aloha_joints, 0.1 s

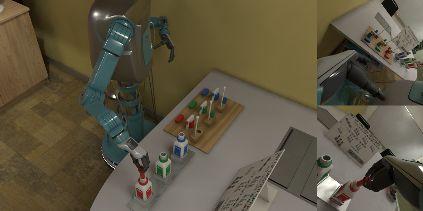R joints -22 38 71 94 57 -70 -22, 233 -720 237, 13 -12 -98, 87 -46 17, 13, tips 15 32 124, 21 60 125, 4 60 125. L joints -35 12 15 134 76 -81 35, 190 133 183, -32 -92 -22, -80 14 58, 96, tips 15 12 123, 21 -106 124, 4 -106 125. Torso joints 368. Base. Camera 428 -1448 1281, -12 71 -69, 99 16 -1
[-0.619, 0.218, 0.263, 2.334, 1.326, -1.422, 0.604, 1.00, 0.015, 0.012, 0.123, 0.021, -0.106, 0.124, 0.004, -0.106, 0.125, -0.390, 0.663, 1.236, 1.637, 0.999, -1.223, -0.390, 0.14, 0.015, 0.032, 0.124, 0.021, 0.060, 0.125, 0.004, 0.060, 0.125, 0.368, 0.000, 0.000, 0.000]

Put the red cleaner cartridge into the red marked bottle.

[-0.618, 0.218, 0.263, 2.333, 1.326, -1.422, 0.604, 1.00, 0.015, 0.012, 0.123, 0.021, -0.106, 0.124, 0.004, -0.106, 0.125, -0.389, 0.699, 1.215, 1.608, 0.989, -1.246, -0.369, 0.10, 0.015, 0.035, 0.123, 0.021, 0.060, 0.124, 0.004, 0.059, 0.125, 0.368, 0.000, 0.000, 0.000]
